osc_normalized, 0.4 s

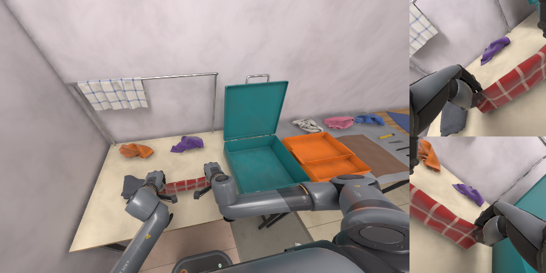R 442 -88 89, 18 0 -98, 98 1 18, 0, tips 18 44 121, 24 58 124, 6 56 123, -13 52 121. L 440 128 89, 17 0 -98, -98 -1 -17, 0, tips 17 -43 121, 24 -57 124, 6 -57 124, -14 -62 120. Base. Head -10 45. Camera 130 -14 682, 70 -12 -71, -17 -98 0

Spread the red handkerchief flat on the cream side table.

[-0.163, -0.004, -0.134, 0.000, 0.000, 0.000, 1.00, 0.000, 0.000, 0.000, 0.000, 0.000, 0.000, 0.000, 0.000, 0.000, 0.000, 0.000, 0.000, -0.163, 0.000, -0.134, 0.000, 0.000, 0.000, 1.00, 0.000, 0.000, 0.000, 0.000, 0.000, 0.000, 0.000, 0.000, 0.000, 0.000, 0.000, 0.000, 0.000, 0.000, 0.000, 0.000, 0.000]
